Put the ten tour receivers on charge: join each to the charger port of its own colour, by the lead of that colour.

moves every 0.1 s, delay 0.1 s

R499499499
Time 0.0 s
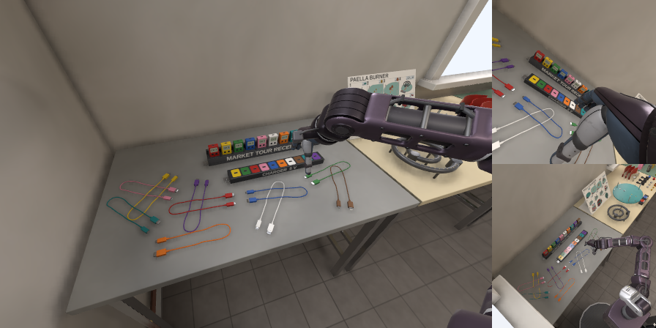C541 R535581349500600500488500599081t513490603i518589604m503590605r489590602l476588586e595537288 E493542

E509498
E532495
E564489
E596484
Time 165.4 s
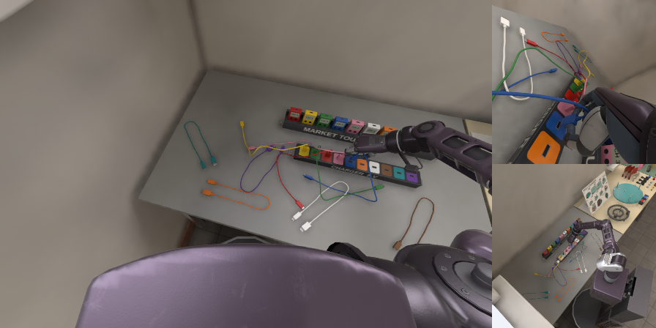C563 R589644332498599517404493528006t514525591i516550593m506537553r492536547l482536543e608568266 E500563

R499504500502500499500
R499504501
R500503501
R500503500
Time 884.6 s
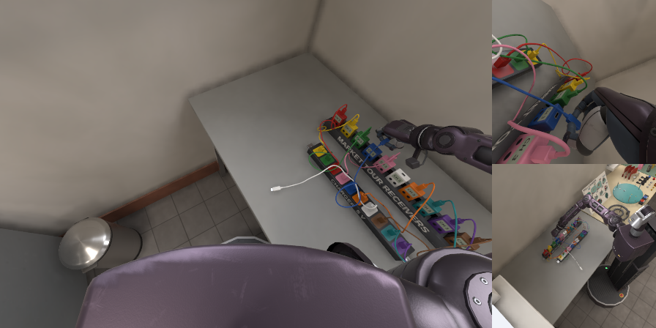C563 R609632338520596517450495587003t515527590i515548592m506538552r491536547l482535543e613554256 E500563

hold
R498498499
hold
hold
hold
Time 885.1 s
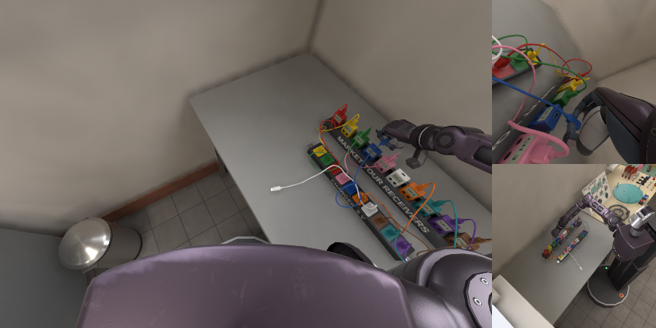C563 R609632338520596517450495587003t515527590i515548592m506538552r491536547l482535543e613554255 E500563

R497504500
R497507499t500505498i501494496
R497508499i501495497
R498506499t500504499
R499505500m500500501
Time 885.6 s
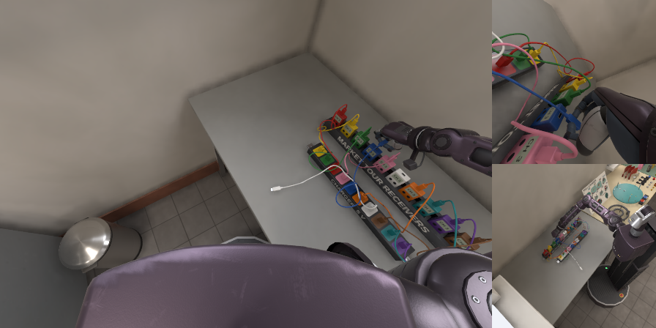C563 R608634338520596517450495587003t515527590i515548592m506538552r491536547l482535543e613554256 E500563

R500505500t500503499r500500501l500500501
R498505500i501496498
R497505499m500500501
R495505498r500500501
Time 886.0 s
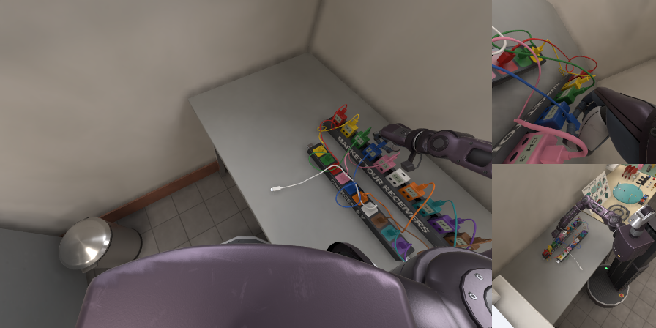C563 R609636338520596518450495587004t515526590i515548592m506538553r491536548l482535543e613555257 E500563

R495505498m500500501l501500501
R495503498
Rm500500501
R497501499
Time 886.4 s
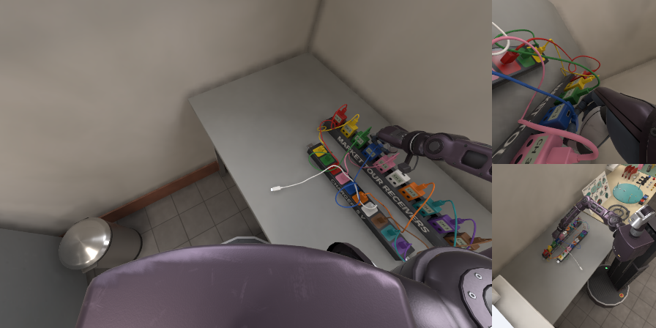C563 R607638337520596517450495587004t514526590i516548591m506538554r492536549l482535544e613556258 E500563

R497502499i500497499
R496502498
R496502498
hold
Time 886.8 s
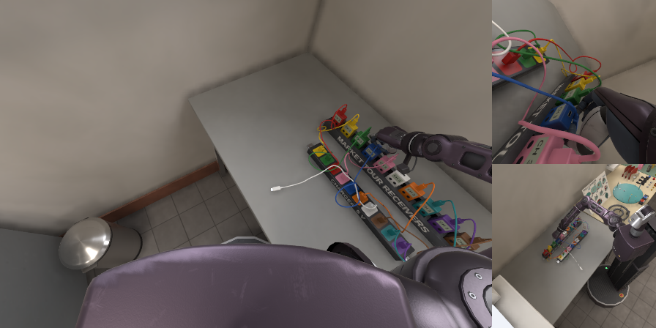C563 R607638337520596518450495587004t514526590i515548592m506538555r492536549l482535544e613556258 E500563

hold
hold
hold
R502491501498500502500
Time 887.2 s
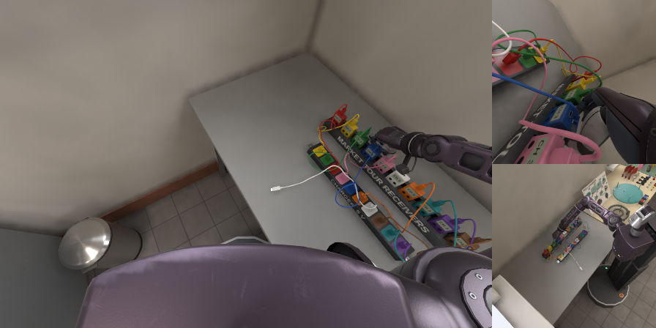C563 R607638337520596517450495587004t513526590i515548592m506538555r492536549l482535544e613556258 E500563

R505482503496500506500t502506498i501495497r500500501l500499501
R500475500491500516500t502507497i501493496r500500499l500499500
R489476495486500526500i501494497m500500499l500500499
R478484490483499532500m500500498
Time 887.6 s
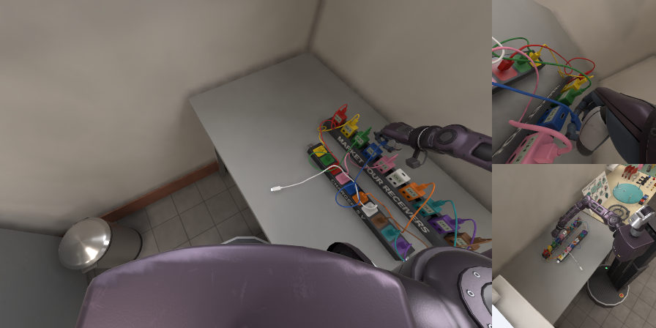C563 R608633337511599511451496587003t514527590i515548591m506538555r492535549l482534545e613555257 E500563

R472494487484499531500t500504499i501496499r500501499
R477507489489500521500t500504499i501496498
R488514494494501510500t500505498
R497512498498500502500r500500499l500501499
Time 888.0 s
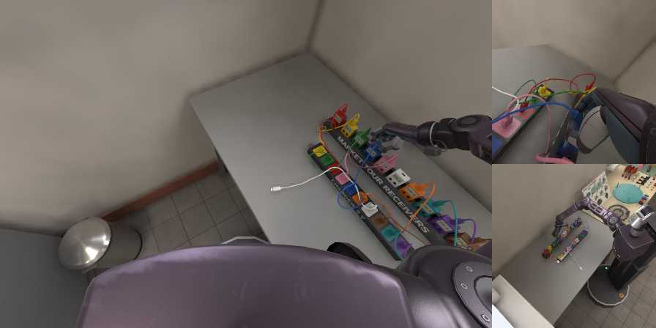C563 R598630332473596492452494588000t515532589i517542590m506538553r492536548l482535543e612558260 E500563

R502506501501500498500t500506498i500494498
R505500503504500492500
R507497504507500487500t501506498i500494497
R507496504509500484500t501508497i498495497
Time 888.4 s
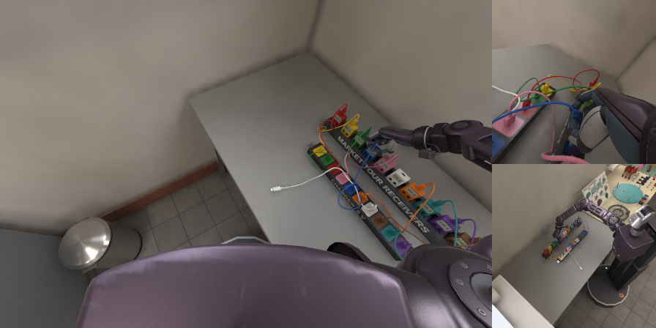C563 R598634332475596492452495588000t515533589i519540590m506538553r492536547l482536543e611559261 E500563

R506497503510500483500i499494496
R505498503509500484500
R503499502508500486500t502508497i501493495
R501499501505500492500
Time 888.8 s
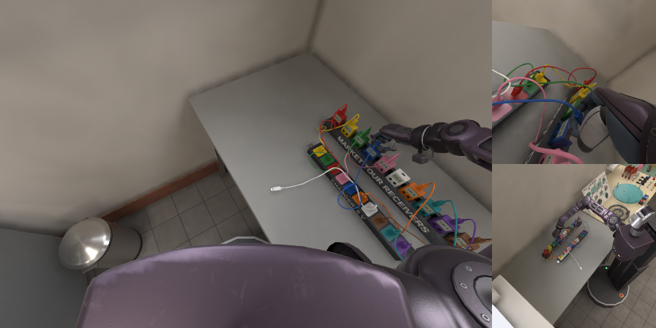C563 R602633334496600504451495587000t514534589i516541591m506538553r492536547l482536542e613556257 E500563

Rt502508496
R497498499t502508496i502492494
R495496498
R496492499499500501500
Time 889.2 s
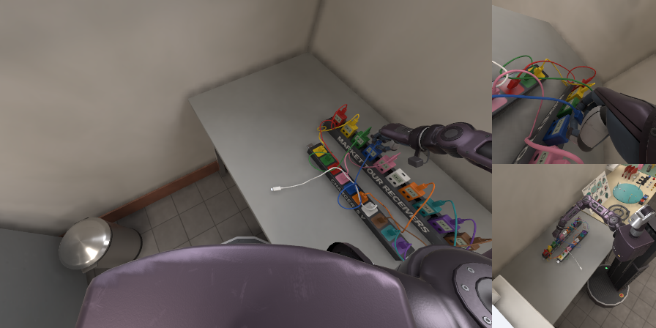C563 R603633335503600508451494587000t514534590i517541591m506538553r492536547l482536542e613555256 E500563

R498490499498500503500
R499492500
hold
hold
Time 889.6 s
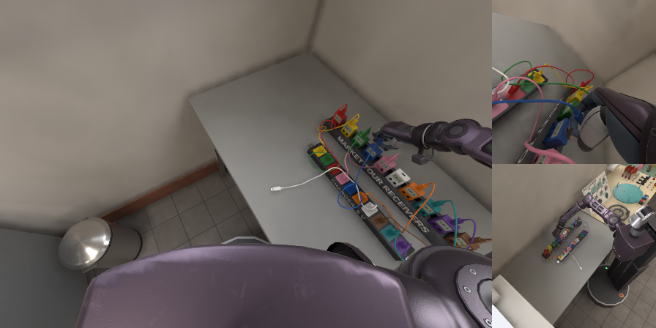C563 R602630334501600507451495587000t514534590i516541591m506538553r492536547l482536542e614555255 E500563

hold
R502495502499500502500t503513492i503488490r500500501l500499501
R505491504498500503500t504518488i504483485
R505492503
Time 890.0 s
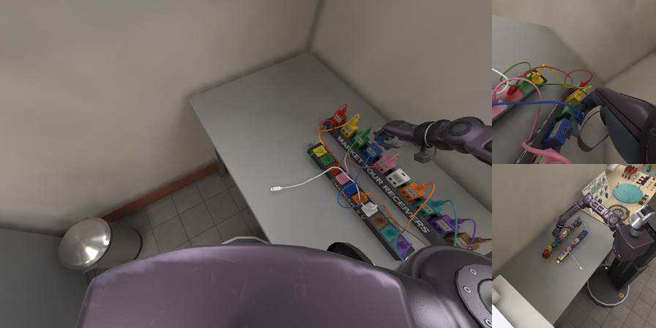C563 R603628335499600505451495587000t514534590i516541591m506538553r492536547l481535543e613555255 E500563

Rt504519487i504483484r500500499
R499499500l501501499
hold
Ri504482484
R499499500
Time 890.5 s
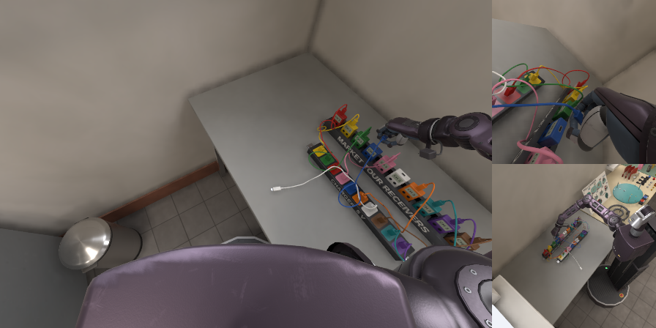C563 R604628335498600505451495587000t514535590i516541591m506538553r492536547l482535543e613554256 E500563

hold
R500499500
R500500500
hold
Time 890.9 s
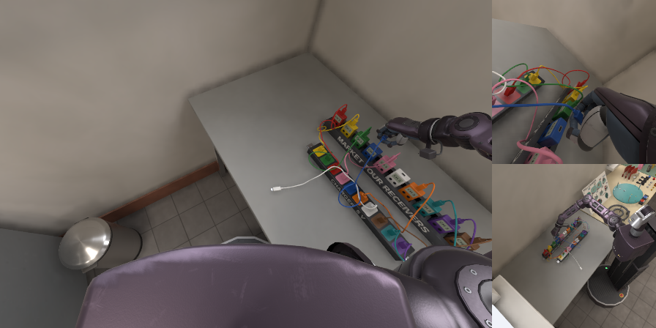C563 R604628335498600505451495587000t514535590i516541592m506538553r492536547l482536542e613554256 E500563

hold
hold
R499502500499500500500
R499504499497501499500
R499507499e499500505
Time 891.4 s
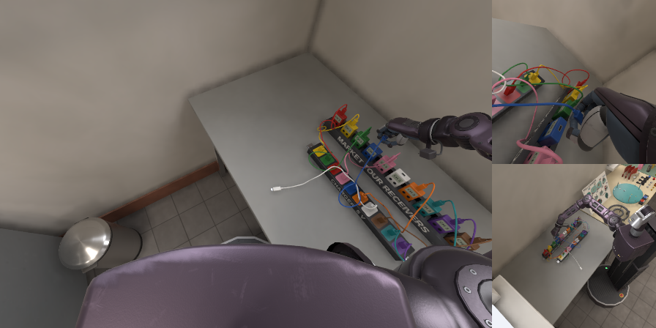C563 R604628335498600505451495587000t514535590i516541592m506538553r492536547l482536542e613555256 E500563

R499509499499500499500e499500506
R499510499
R499509499
R499508499
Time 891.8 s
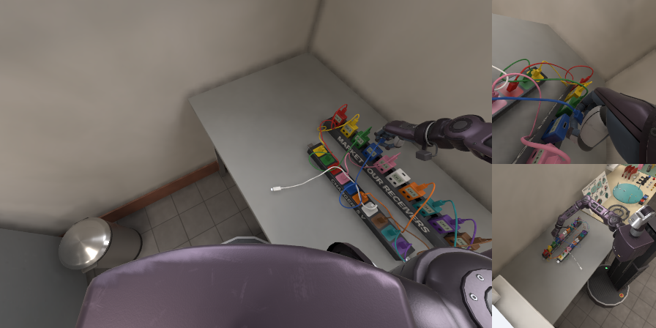C563 R604632335499600502451497587000t514535590i516541592m506538553r492536547l482536542e613555258 E500563

R499506499
R498504499
hold
hold
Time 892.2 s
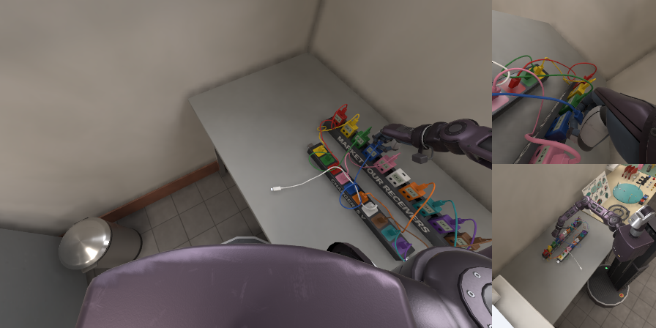C563 R604634335499600502451497587000t514535590i516541592m506538553r492536547l482536542e612556259 E500563

R499499500
hold
Rt502510494i502490492
Rt500499500i500499500
Rt500498500i500502501
Rt500495500i500504501
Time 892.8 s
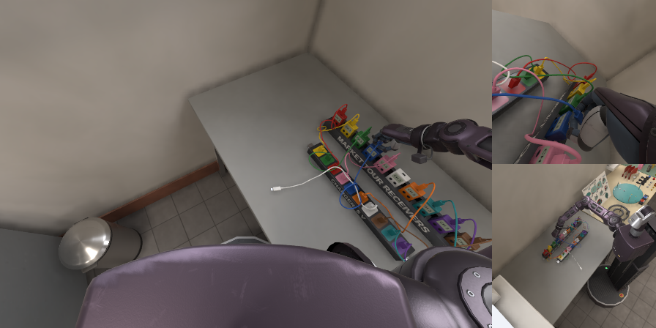C563 R604634335499600502451497587000t514534590i516541592m506538553r492536547l482536542e612556259 E500563

Rt500490500i498514500m500500502r500500501l500499501
Ri498513499m500499506r500498505l500498504
Rt501495500i499508499m500498506r500499504l500499503
Rt501499500m500499506r500498504l500499505
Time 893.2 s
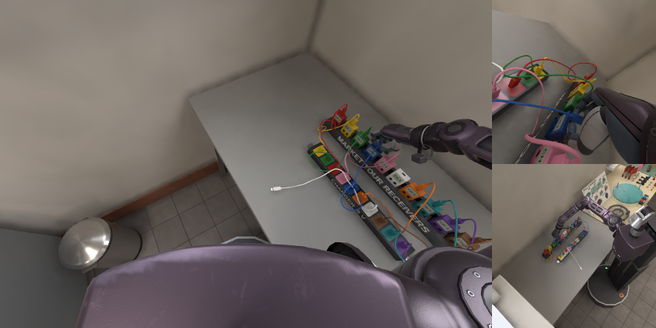C563 R604634335499600502451497587006t514526590i515552592m506537555r492535548l482534544e612556259 E500563

Rm499500504r500499504
Rr500499504l500499503
Rr500500503l501499502
Rm500500501
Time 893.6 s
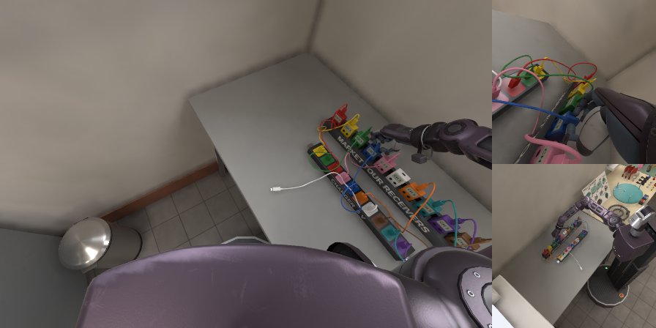C563 R604634335499600502451497587008t514525590i515554592m505536561r492533554l482533549e612556259 E500563

hold
hold
hold
R498499500500497500500t500496500i499504500
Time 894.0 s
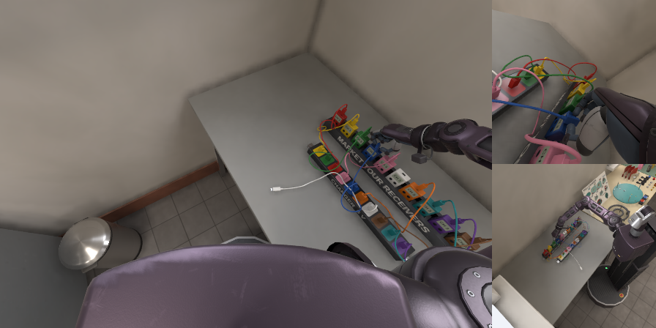C563 R604634335499600502451497587007t514525590i515554592m505536562r492533555l483532550e612556259 E500563

R497499501500494500500
R497499501500492500500
R497500501500491500500
R497499501500491500500
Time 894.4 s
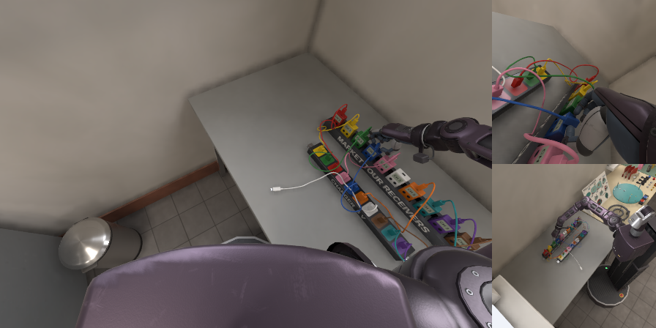C563 R604634335499600502445497583013t514521590i514558592m505536562r492533555l483532550e612557261 E500563

R497499501500492500500
R498499501500495500500
hold
hold
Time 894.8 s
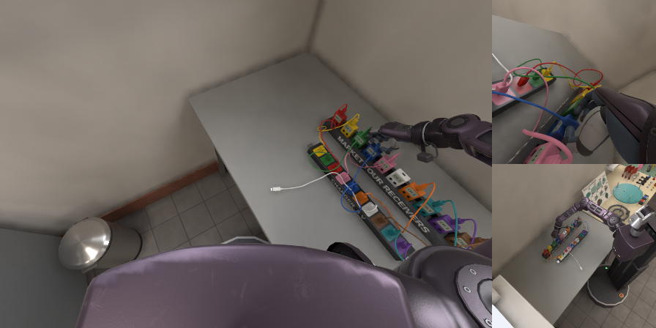C563 R603634336498600502437497578013t514521590i514558592m505536562r492533555l483532550e611558262 E500563

hold
R500496498500497500500
R501492497500493500500
R502489497500491500500
R502489498500491500500
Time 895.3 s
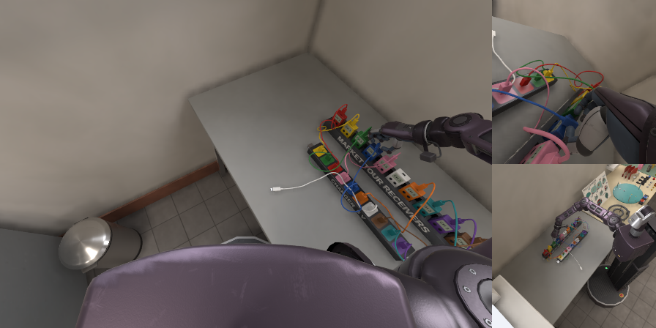C563 R604633335498600502434497575013t514521590i514558592m505536562r492533555l483532550e611557262 E500563

R501493499
R499497499
hold
hold
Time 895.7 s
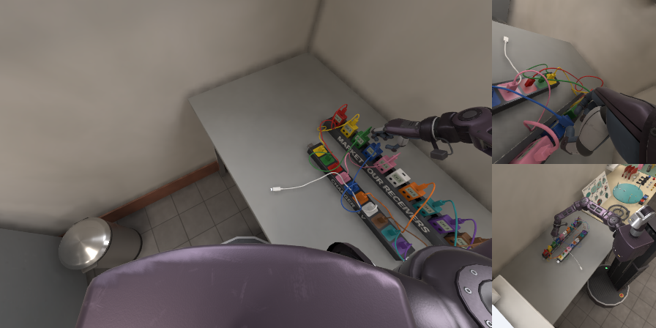C563 R604630335498600502428497569013t514521590i514558592m505536562r492533555l483532550e611557262 E500563

hold
R502499498500498499500t500505500i501495500
R504499496500496499500
R505500495i500495500
R504500496i500496500
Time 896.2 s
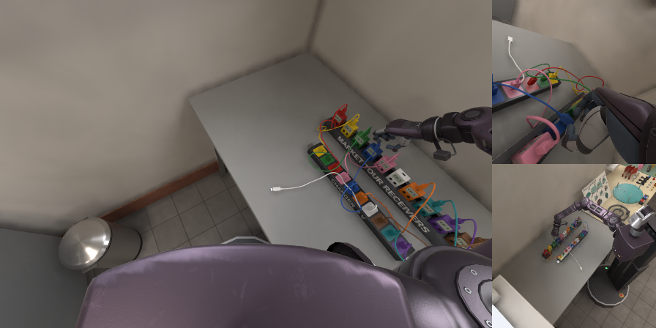C563 R606630334499600502426498567007t514525590i515554592m505536562r492533555l483532550e611557262 E500563

R503500497i500497500
R501500498t500497500i500499499
R499502499t500500499i501496498m500500499
R498503500t500503500i500499500m500501500
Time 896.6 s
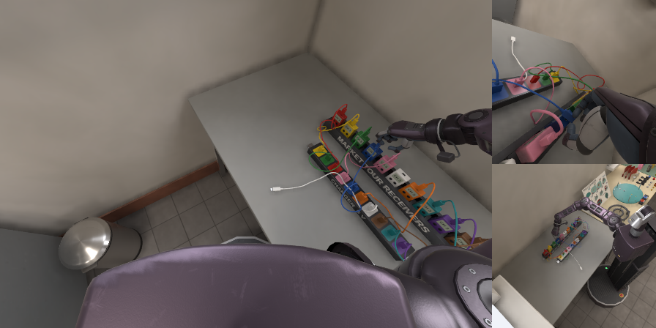C563 R607631333498600502426498567006t514525590i515551591m505536562r492533555l483532550e612557262 E500563

R496503502t500501500i500498500
R495502503t500504499i500496499m500500499r500501498l500501499
R495502503t501500500i500499500m500500501r499500500l500501500
R496502502t500503499i500498499m500500499r500500499
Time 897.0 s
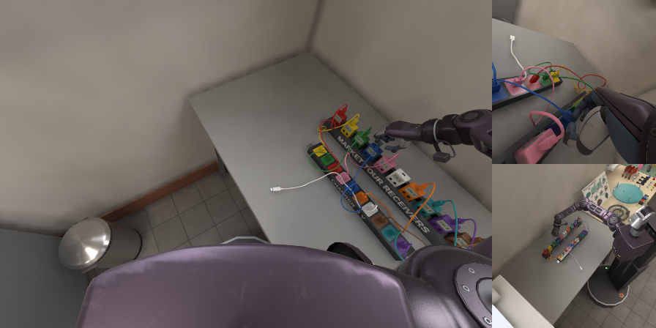C563 R606632334498600502426498567002t514528590i515548591m505537561r492534554l482533549e611558263 E500563

R497501501t500500501i500503501m500500501r500500501l500500501
hold
R498497500i499503502
R498494500
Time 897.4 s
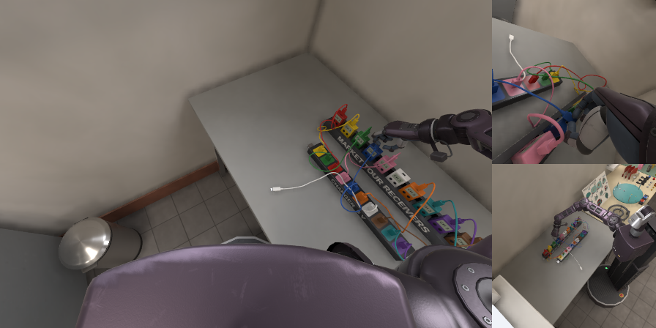C563 R605632334499600502426498567002t515529590i515550591m505536562r492534555l482533550e611558263 E500563

hold
Ri500500499
hold
hold
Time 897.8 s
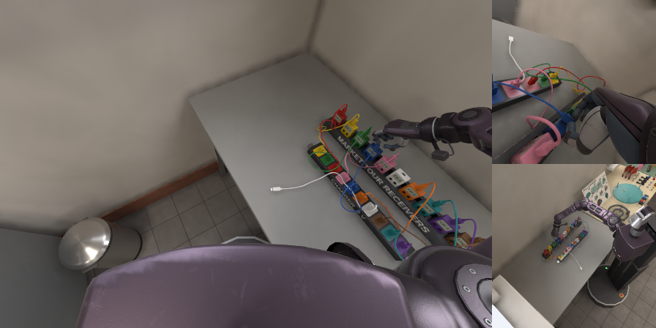C563 R605631334499600502426498567003t515528591i515551592m505536562r492534555l482533550e611558263 E500563

hold
hold
R500500497
R501500495
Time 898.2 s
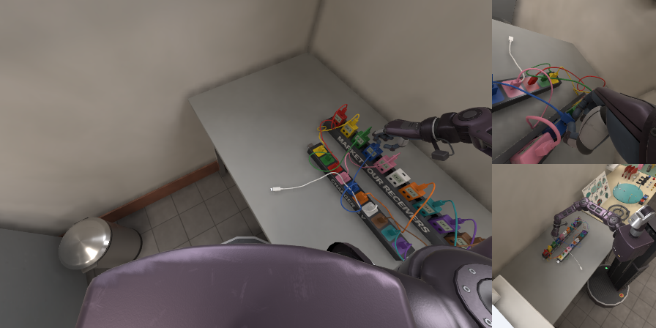C563 R605631334499600502426498567003t515528591i515551591m505536562r492534555l482533550e611558263 E500563

R502502495
R501503497
R499504499
R497503501
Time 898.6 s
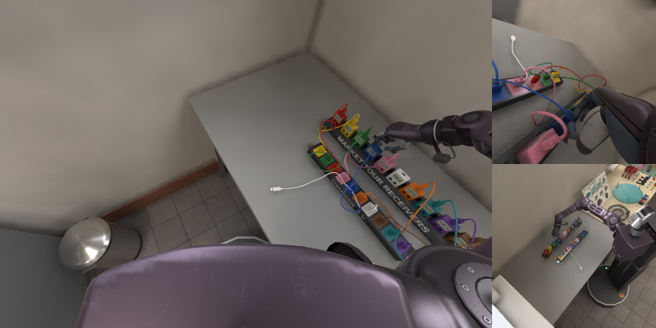C563 R606632333498600502426498567003t515528591i515551591m505536562r492534555l482533550e611558262 E500563

R496503502
R497502502
R497502501
hold
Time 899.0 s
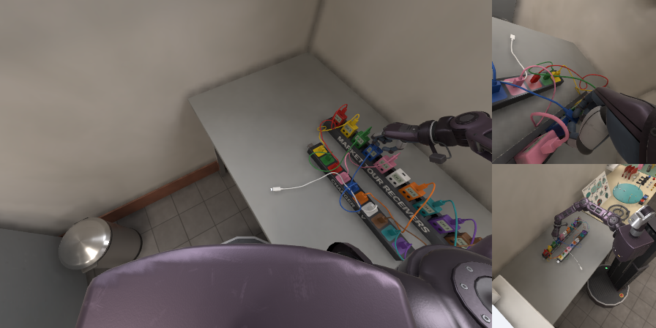C563 R605633334498600502426498567003t515528591i515551591m505536562r492534555l482533550e611558263 E500563

R498498500
R498496501
R496493502
R495493503
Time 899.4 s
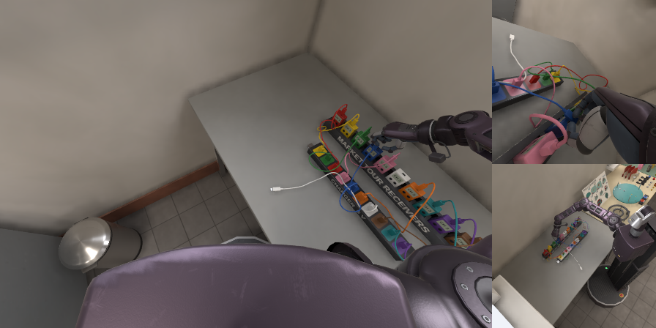C563 R605633334499600502426498567003t515528591i515551591m505536562r492534555l482533550e611558263 E500563

R496494502
hold
hold
hold
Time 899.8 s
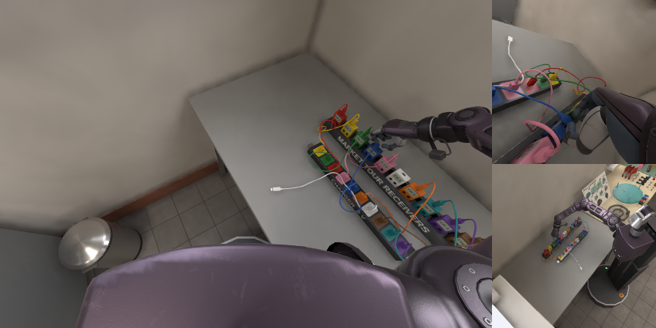C563 R604631335499600502426498567003t515528591i515551591m505536562r492534555l482533550e611558263 E500563

R497499499503502503500t500497500i500503500
R495499499506503506500t500496500i500504500
R496501499506504507500t500496500
R497503500505503506500
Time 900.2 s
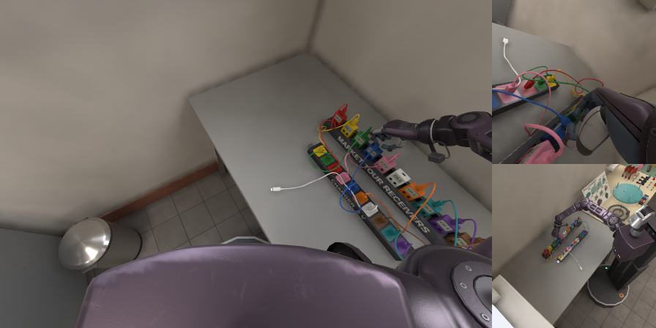C563 R603631335494600507428491569007t515525590i515554591m505536562r492534555l482533550e612558261 E500563

R499506500i499501500
R499508500502501501500
R499508500
R498506500
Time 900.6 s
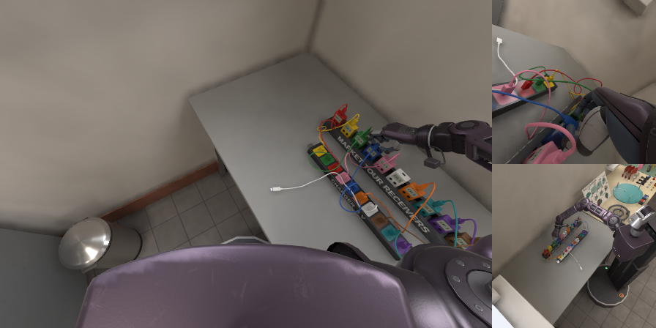C563 R602634335490599511430485570009t515524590i515555591m505536562r492534555l482533550e611560261 E500563

hold
R499501500
hold
R499500499
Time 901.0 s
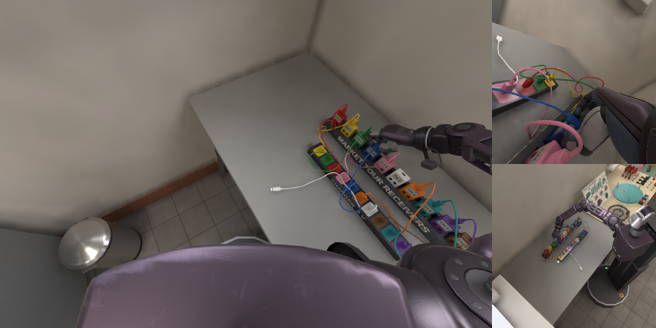C563 R602635335490599511430485570009t515524590i514555591m505536562r492534555l482533550e611561261 E500563

hold
hold
R499500500
Rt500505500i501495500
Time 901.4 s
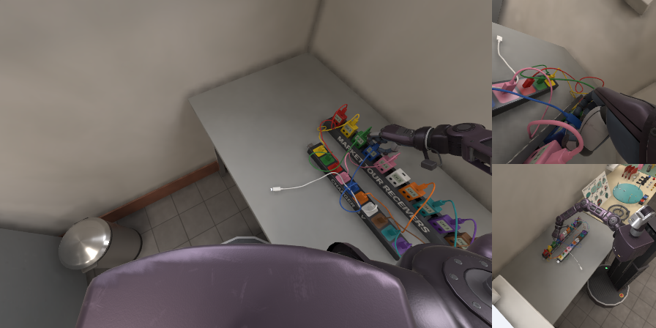C563 R602635335490599511430485570009t515524590i514555591m505536562r492534555l482533550e611561261 E500563

hold
hold
Rt500498500i500499500
Rt500499499i500498498
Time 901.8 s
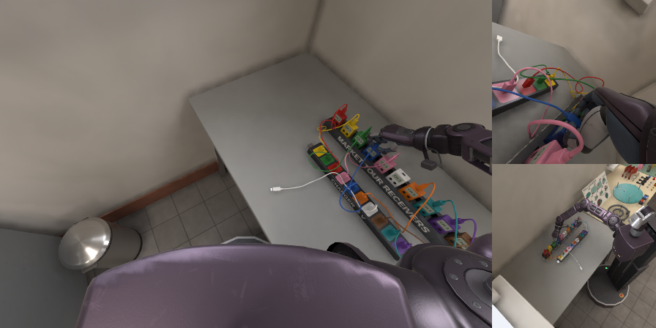C563 R602635335490599511430485570003t515528590i515552592m505536562r492534555l482533550e611561261 E500563

Rt501502498i501495497m500500498r500500498l500500498
Rt501505498i501494497m500500497
Rr500500497
R499497500t500506498m500500497l501500498
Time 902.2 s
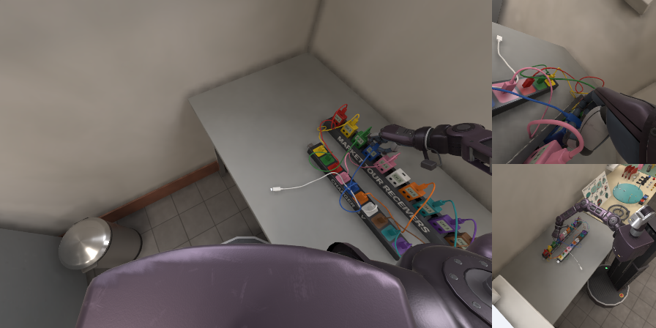C563 R602636335490599511430485570003t515528589i516549590m505536560r492534553l482533548e611561261 E500563

R499495500i500495498r500500498
R500492500501502498500m500500497r500500498l501500498
R501489500502507494500i501494498r500500498l500500498
R504489501503511490500m500500497r500500498
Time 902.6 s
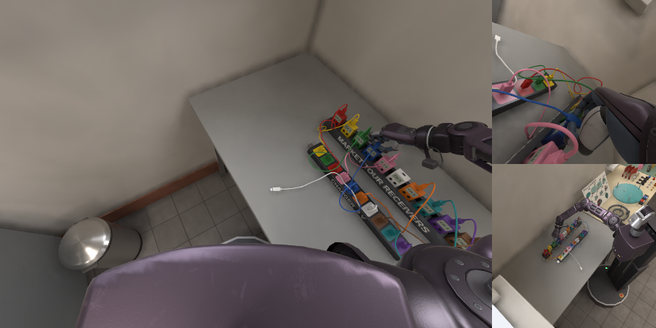C563 R603634335492599512431486571002t514528589i515550591m505537557r492534551l483533546e611560261 E500563

R508491502504514487500
R510496503504515486500t501506498m500500498r500501498l500500498
R510500504504514486500
R507502504503511489500
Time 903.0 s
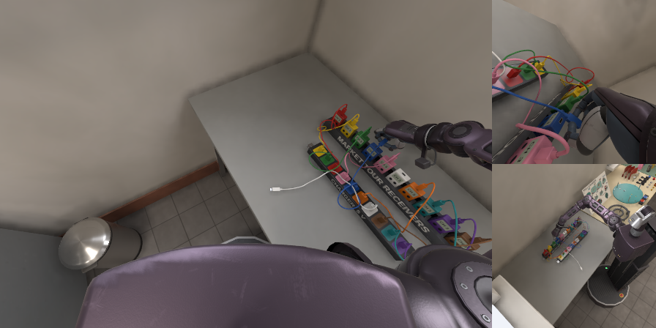C563 R607631336512598516444493583002t514528589i515549591m505537554r492534549l482533544e613555255 E500563

R502500502502506494500i501494497m500501499r499501499l500501499
hold
hold
R499500500
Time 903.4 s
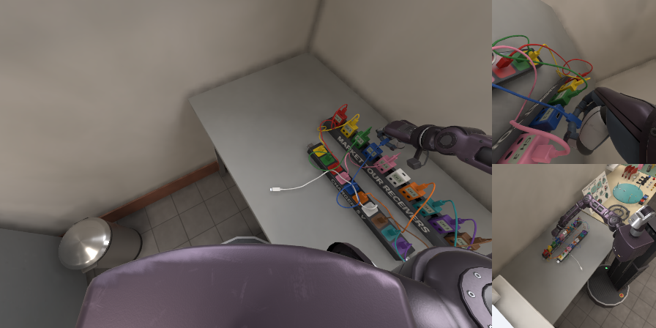C563 R609631337520596517450495586002t515528590i515549591m505537553r491535548l482534543e614554255 E500563

hold
hold
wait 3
R498499499
hold
